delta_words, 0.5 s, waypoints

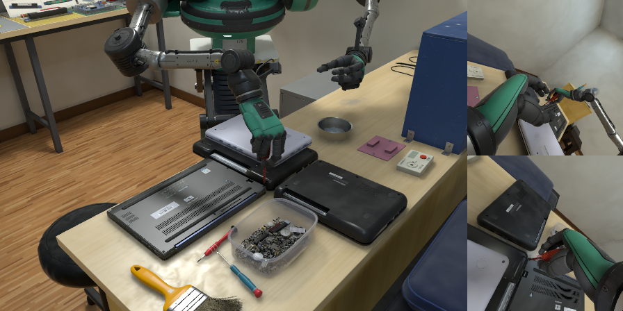R 59 489 801, -12 99 3, 64 9 -76, 9, tips 16 33 124, 24 58 125, 6 56 124, -10 43 56, -22 42 51. L 239 376 1042, -89 2 -46, -46 3 89, 42, tips 15 -18 124, 23 -75 126, 6 -75 125, -10 -40 66, -21 -39 60. Base. Camera 584, -1 51 86, 100 2 0

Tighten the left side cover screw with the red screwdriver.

R up 9 ccw 11 close 8t500517495i498490496m500495498r500500500l500500500 L right 0 open 1t500500500i500500500m500500500r500500500l500500500 B500500500
